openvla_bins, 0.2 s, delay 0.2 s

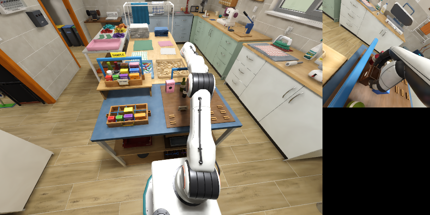R 316 -248 947, 2 64 77, 99 -9 5, 56, tips 21 28 177, 34 105 178, 9 105 178, -14 57 94, -30 55 84. Base. Camera 686, 0 -65 -76

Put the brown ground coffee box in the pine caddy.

128 128 126 128 128 128 71 128 133 127 128 125 128 127 125 127 128 128 127 129 129 126 128 128 128
